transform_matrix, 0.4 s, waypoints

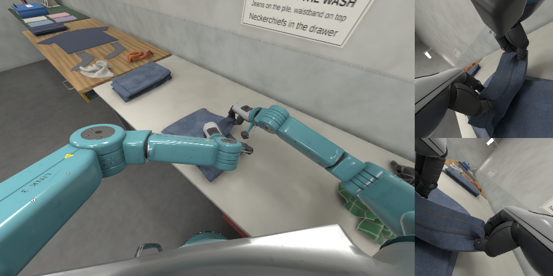R 568 -188 928, 32 11 -94, 89 30 34, 1, tips 19 40 123, 21 58 125, 5 55 124. L 480 -70 928, 33 6 -94, -93 -18 -33, 0, tips 20 -41 124, 23 -58 126, 4 -49 122. Base. Head -8 52. Camera 132 -10 1389, 61 -9 -79, -14 -99 0
right matrix: -0.319 0.890 0.325 0.568 0.948 0.300 0.109 -0.188 0.000 0.343 -0.939 0.928; gripper: 0.001; thumb: 0.019 0.040 0.123; index: 0.021 0.058 0.125; middle: 0.005 0.055 0.124
left matrix: 0.187 -0.926 0.329 0.480 -0.982 -0.176 0.063 -0.070 -0.001 -0.335 -0.942 0.928; gripper: 0.000; thumb: 0.020 -0.041 0.124; index: 0.023 -0.058 0.126; middle: 0.004 -0.049 0.122
base: 0.000 0.000 0.000
head: -0.139 0.908

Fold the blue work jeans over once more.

right matrix: -0.345 0.874 0.343 0.530 0.939 0.323 0.121 -0.212 -0.005 0.364 -0.931 0.893; gripper: 0.000; thumb: 0.019 0.065 0.111; index: 0.020 0.040 0.117; middle: 0.005 0.047 0.121
left matrix: 0.181 -0.916 0.359 0.443 -0.984 -0.168 0.066 -0.093 0.000 -0.365 -0.931 0.893; thumb: 0.019 -0.068 0.110; index: 0.020 -0.036 0.116; middle: 0.004 -0.045 0.120
